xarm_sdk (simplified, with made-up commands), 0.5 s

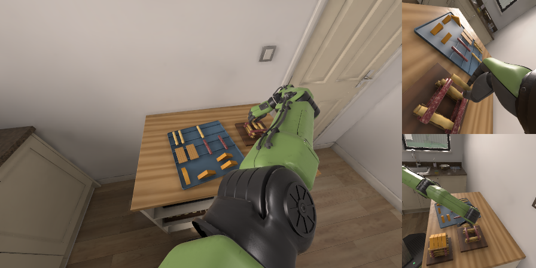R 228 -721 100, 22 -17 -96, 65 76 2, 4, tips 15 32 124, 16 59 125, 6 44 67, -10 41 59. Base. Head -52 46. Camera 99 -64 618, 43 -55 -72, -79 -61 0
arm.set_servo_cartesian([227.7, -720.6, 100.4, 178.8, 16.2, 139.2])
arm.set_gripper_position(35)
arm.move_thumb(15.4, 32.5, 124.0)
arm.move_index(15.9, 58.7, 125.2)
arm.move_middle(6.2, 44.1, 67.2)
arm.move_ring(-9.6, 41.4, 59.4)
base.move(0.0, 0.0, 0.0)
head.move(-52.1, 46.1)

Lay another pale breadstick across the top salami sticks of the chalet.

arm.set_servo_cartesian([227.7, -716.4, 80.6, 179.9, 15.5, 138.6])
arm.set_gripper_position(0)
arm.move_thumb(16.1, 38.4, 122.4)
arm.move_index(16.4, 54.3, 124.0)
arm.move_middle(6.1, 43.9, 67.4)
arm.move_ring(-9.6, 41.4, 59.3)
